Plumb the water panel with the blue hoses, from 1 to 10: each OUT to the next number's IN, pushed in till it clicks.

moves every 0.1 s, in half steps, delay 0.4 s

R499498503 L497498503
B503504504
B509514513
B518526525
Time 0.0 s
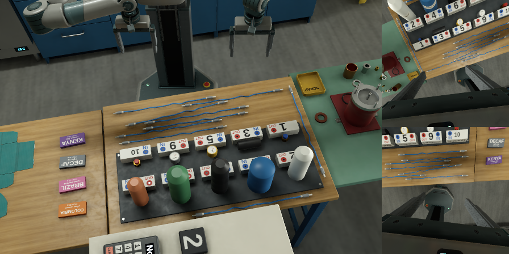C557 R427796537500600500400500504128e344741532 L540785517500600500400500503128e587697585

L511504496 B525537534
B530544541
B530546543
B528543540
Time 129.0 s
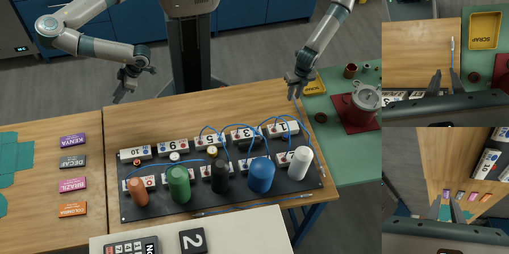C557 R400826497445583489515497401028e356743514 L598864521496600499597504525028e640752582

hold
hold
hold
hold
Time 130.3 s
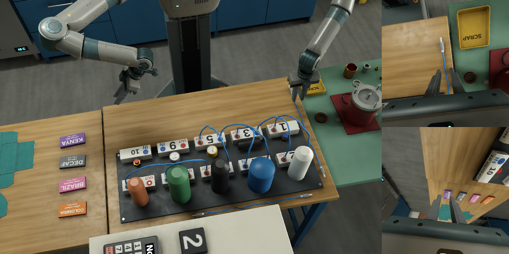C557 R399830499443582490517500401028e358744513 L603869523500600500598500518028e641756584

L498500501500500500497
L499516503
L501536502
L501548502
L500552500
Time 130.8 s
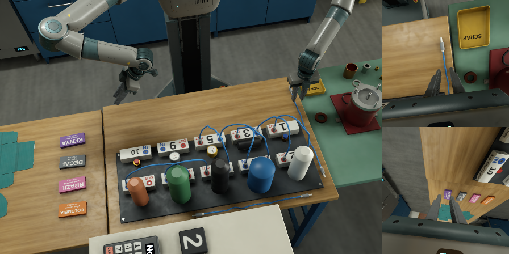C557 R399830499443582490517500401028e358744513 L603869522500600500598500518028e641756584

L498542501e494530489
L498528501500500500497e497528497
L499514503e497520499
Le497514499
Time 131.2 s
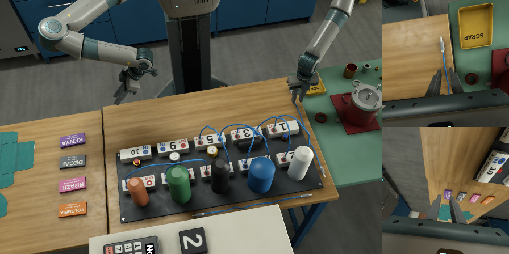C557 R399830499443582490517500401028e358744513 L603873522500600500598500518025e640758582

hold
L499502503500500500497
hold
L499502503500500500497
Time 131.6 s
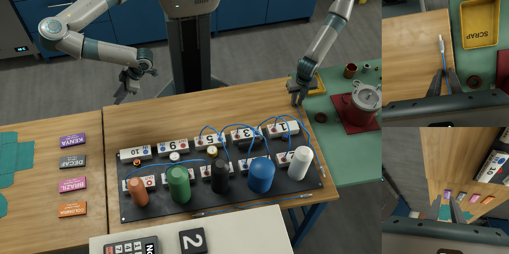C557 R399830499443582490517500401028e358744513 L603879522500600500598500518022e640762581

hold
L499502503500500500497
hold
L499502503500500500497
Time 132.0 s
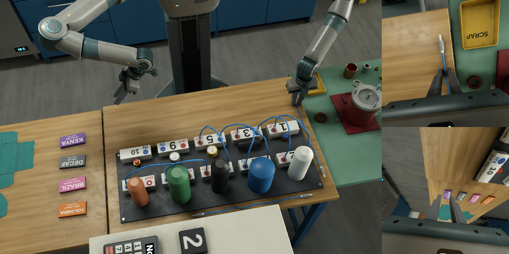C557 R399830499443582490517500401028e358744513 L603879522500600500598500518019e640762581

hold
L499502503500500500497
hold
hold
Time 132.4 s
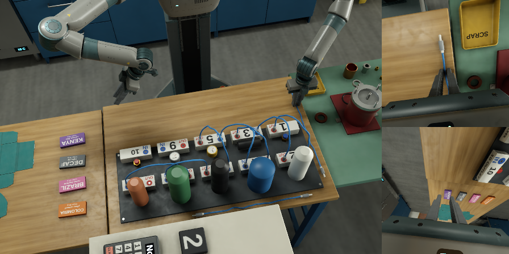C557 R399830499443582490517500401028e358744513 L603879522500600500598500518013e640763581

hold
L493492523500498500497
L483480545500494500500
L461466569500484500500
L442454580500472500506
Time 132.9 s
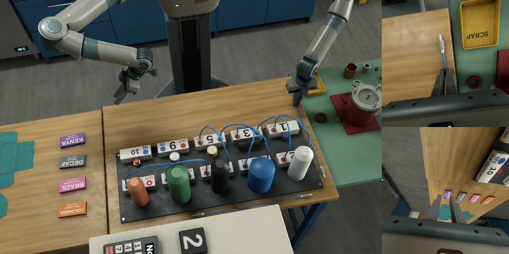C557 R399830499443582490517500401028e358744513 L603879522500600500598500518006e640763582

L424454571500460500500
L416460552500454500500
L411470531503450501506
L411478516503448501500e485508452
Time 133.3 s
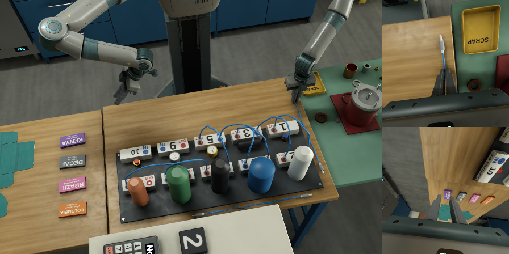C557 R399830499443582490517500401028e358744513 L601877528500600500598500521005e641762586

L411482503501446502500e478510440
L411484497500446500500
L409486491500446500500
L408490488500446500500
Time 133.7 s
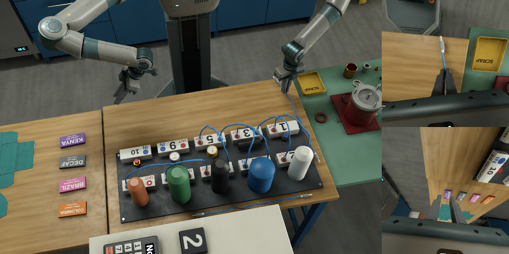C557 R399830499443582490517500401028e358744513 L588871537500600500590500543005e642762588

L407492484500446500500
L405494480500448500500
L402494477501448502500
L400496476501446502500
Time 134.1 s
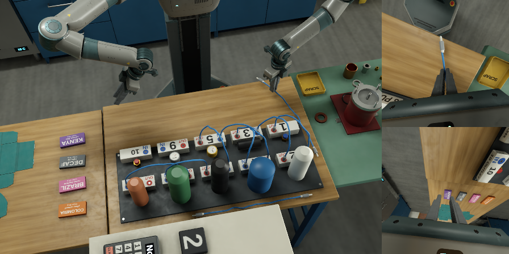C557 R399830499443582490517500401028e358744513 L574868537500600500574500567005e639764579

L397496472498446501500e436534411
L392498470498446501500e424536407
L386500465498446501500
L376500462500448500500
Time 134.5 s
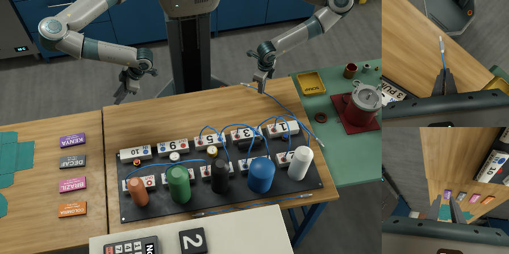C557 R399830499443582490517500401028e358744513 L560868534500600501552500586005e632769566

L369502460500448500500
L363504458498450501500
L356506458498456501500
L354508457498462501500e369540418
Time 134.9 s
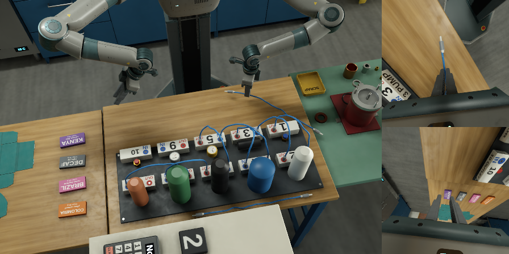C557 R399830499443582490517500401028e358744513 L543867529500600500524500597005e620775552

L352508457499472503500e362534425
L352510457501480502500
L352512459
L353514461
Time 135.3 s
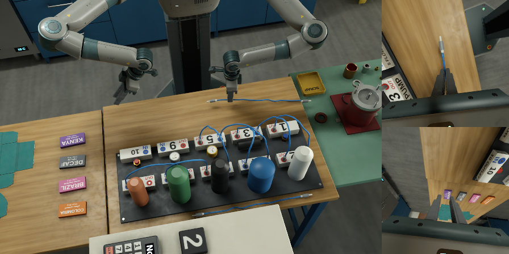C557 R399830499443582490517500401028e358744513 L522868523500600500497500600005e603782537

L354518463498498501500
L354520465
L355520467
L360522469e358516485
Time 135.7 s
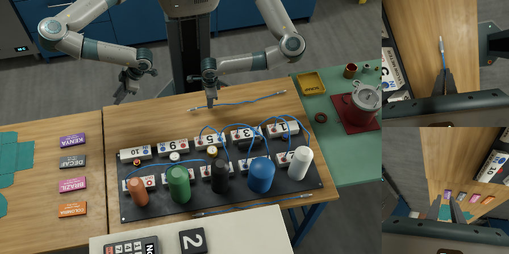C557 R399830499443582490517500401028e358744513 L498870516500600501484499599005e580787526

L374524475
L395522479
L420518486
L442514489
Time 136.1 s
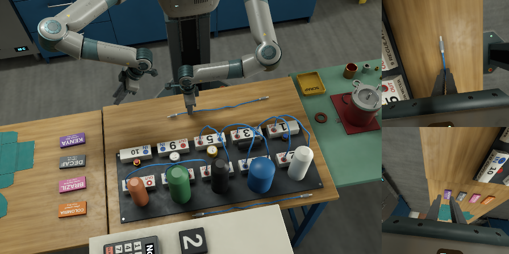C557 R399830499443582490517500401028e358744513 L474874510500600501483499599005e557792521

hold
L485504499
hold
hold
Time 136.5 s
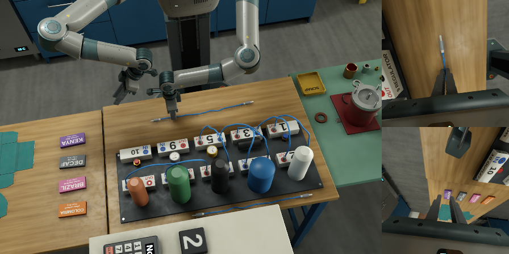C557 R399830499444582490517500401028e359744512 L456878506500600501483499599005e538794520

hold
hold
hold
hold
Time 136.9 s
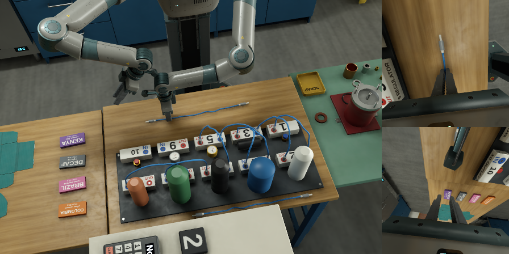C557 R399830499443582490517500401028e359744512 L451879505500600500483500599005e534795521

L503498503
hold
hold
L503498503
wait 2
L503498501500500500523
hold
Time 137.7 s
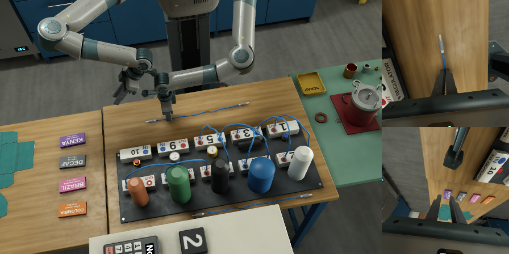C557 R399830499444582490517500401028e359744512 L452879506500600500483500599005e534795521

hold
L501498502
R508502504499500498500 L508488504499500498500
R518510505500500494500 L519472507501500496500
R533526506501500489500 L545460511501500489500
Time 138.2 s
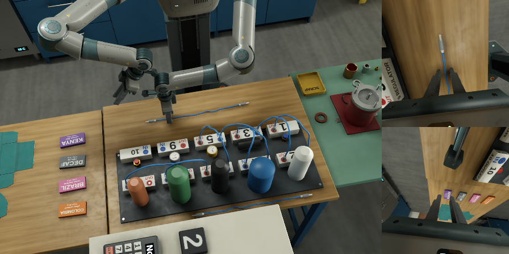C557 R399830499444582490517500401028e359744512 L452879506500600500483500599028e534795521

R549544507503500484500 L581458516505500482500
R559560508503498484500 L612464523505500477500e556466486
R566572510503498484500 L634476526507498475500e570468490
R571576511501500485500 L644486529507500475500
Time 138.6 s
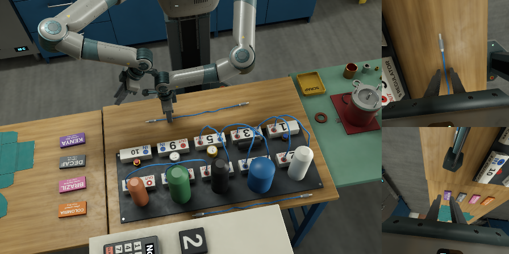C557 R400831499445583490517500401028e359744512 L453877506501600500483500599028e535794520

R573576512502500487500 L648492530507500475500
R575574512503500489500 L648498530507500475500
R578572513501500491500 L648500530505500475500
R580570512501500491500 L648502530505500475500
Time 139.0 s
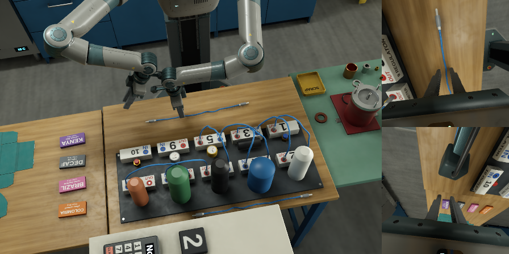C557 R409841500452587491517500402028e362749509 L470872509513599502483500598028e543789518

R584566513e576550469 L648500530505500475500
R584560513e581546470 L646496529507500475500
R585554515 L641492528506500473500e567476512
R580546514 L628486526505500471500
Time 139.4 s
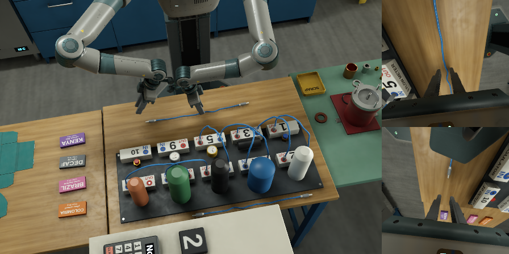C557 R421853501457590493517500401028e371758505 L494872513526597505483500598028e557786519

R571538513 L609480524505500471500e532468500
R556532511 L582482520505500475500e513464494
R538528509 L555488514502500480500e496466489
R523520505 L532494509502500487500e491476490
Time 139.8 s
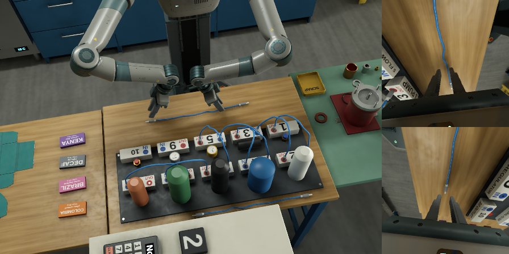C557 R434863503459591493517500401028e384766500 L517871517539592507483500598028e570784521

R512512505 L516498505e492488494
Le495494497
hold
hold
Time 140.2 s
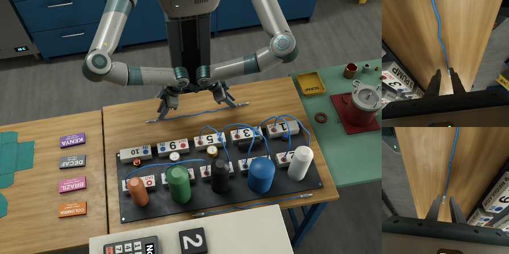C557 R443868504459591493517500401028e394771497 L529869519550586509483500599028e574779521

hold
hold
hold
hold
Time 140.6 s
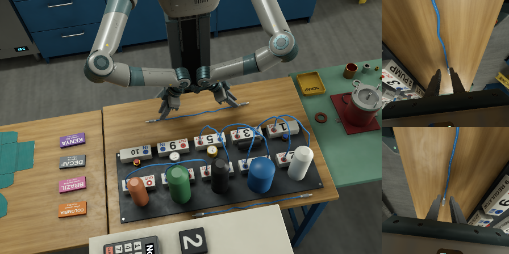C557 R444870504459591493517500402028e396772497 L531869519552585509483500599028e573777520

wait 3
R475512500496500514495 L520514517502496487494
R450528495493500525500 L540530527505492475500
R432538492494500533500 L554540531508490466500
R432538490494500533500 L554538525506490467500
R451528493495500525500 L539530517505492475500
R474520498 L522522510
R490510501
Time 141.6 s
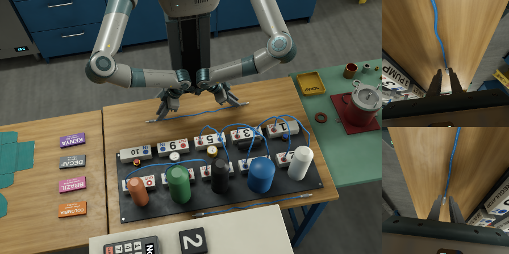C557 R439872504452587491517500401023e397774497 L534872522558581512480500598022e571779520

hold
hold
R501500502500500500477 L501502504500500500478
hold
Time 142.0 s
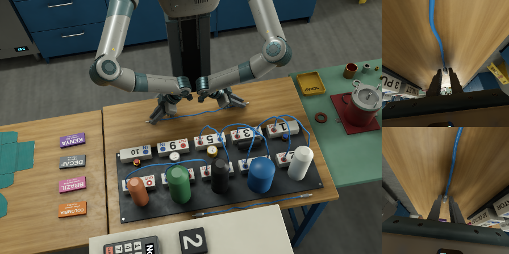C557 R432877502442580490517500401023e400778497 L540877524567572516476500597022e567785521

hold
hold
hold
hold
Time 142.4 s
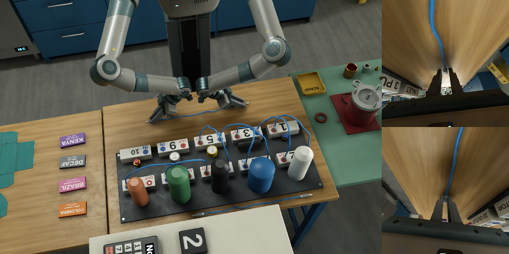C557 R432877502441580490517500401012e400779497 L540877524568572517476500597022e567785521

hold
hold
hold
hold
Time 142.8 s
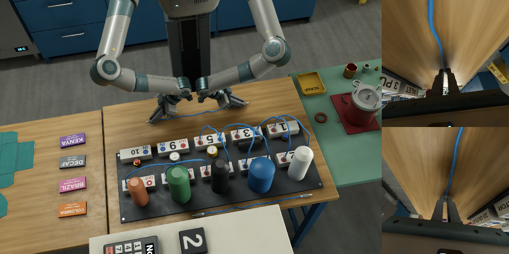C557 R432877502441580490517500401011e400779497 L540877524568572517476500597012e567785521

R500484494496504495500 L495484497497500503500
R499470484494508489500 L487466492492496507500e502458487
R497458472490516482500 L474450485486492515500e509432482
R495456466486522475500 L463444483480486521500e518426486
R493458460482526470500 L457444482475482527500
R494460456479528467500 L455448479472480530500
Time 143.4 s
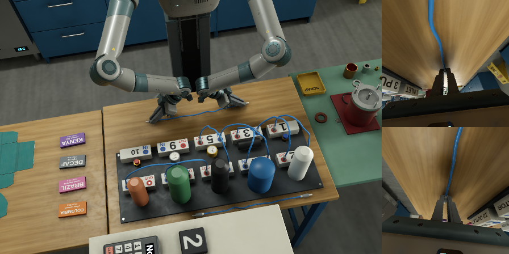C557 R432877502442581490516499401011e400779497 L540876524567572516476501597011e567785521

R495462451479530467500 L452448475470478531500
R495462445478530465500 L447450471470480531500
R496462440478530465500 L442450468470480531500
R494462437478530465500e424470531 L439450467470480531500
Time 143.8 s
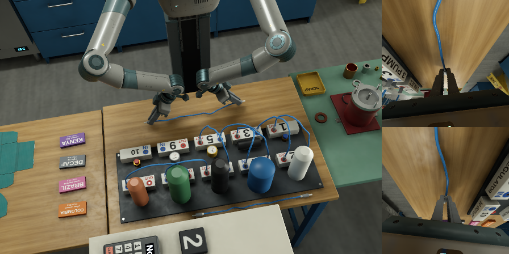C557 R431870496452587489504490401011e390772498 L534868521557581512469508595011e570775518

R496462434476530466500 L434450465468478531500
R499462431476530466500 L431452461470480531500
R499464431476530466500 L426454459470480531500
R500466429476530466500 L425456455470480531500
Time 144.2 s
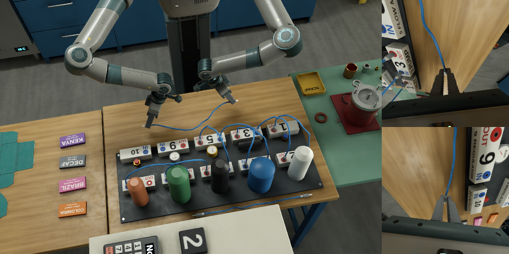C557 R430865487467593485485479403011e376768503 L526860516542591504456517588011e576769519

R499468427476530466500 L420458454470480531500
R501468426476528466500 L418460453470480531500e491512499
R501470426476528466500 L415464450470480531500e484518497
R503472425476528466500 L413468446470480531500e482520495
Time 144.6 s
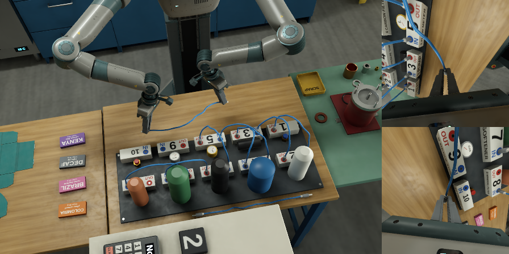C557 R429859476482596478464472411012e365764508 L514853510526596492443522579011e578766520

R505474425474530466500 L411474445472480530500e475522493
R506478427474530466500 L410476441472480530500e466524492
R508480428474530466500 L407482440472480530500e462526491
R506484429474528466500 L408486437472480530500
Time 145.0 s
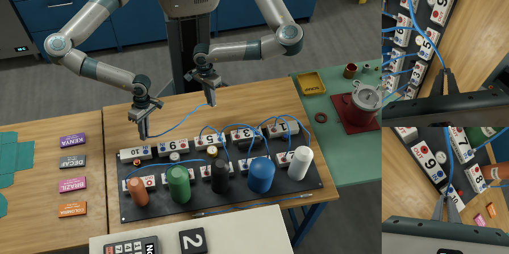C557 R429855464495594467445470422012e357764514 L501847502512597479431523568011e577766519

R509486430474528466500 L406494436472480530500
R511488431474528466500 L407498433472480530500
R512492433474528466500 L409504433471480528500
R513494435474528466500 L411508432471480528500e443552499
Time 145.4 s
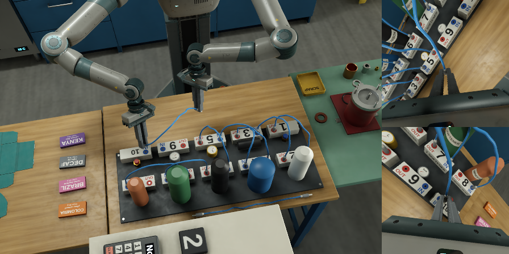C557 R429852452505589455428472437012e353766518 L486844492499594465420521556011e572770518

R514496439474528466500e506542506 L415516433471480528500e442556504
R515500441475526468500 L420520433473480528500e443556506
R514502447478524469500 L430524439474482525500
R514504451478522471500 L437526442476484523500
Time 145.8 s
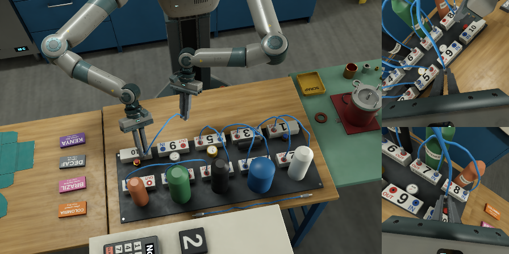C557 R431850440513580442415479452012e351771520 L471844481490587451411515544011e563776517

R514506453481520475500 L445526446479486519500
R514508453483518478500 L452528448484490516500
R514512453486514483500 L462530453489492510500
R513516456490510489500 L470528459492496507500
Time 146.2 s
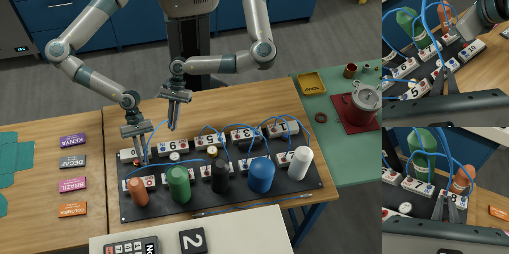C557 R433851431517569430406490467012e352778521 L458847471484577438406507533011e554785518

R511516463 L479524469
R510512472 L488518476
R505506484 L494512487
hold
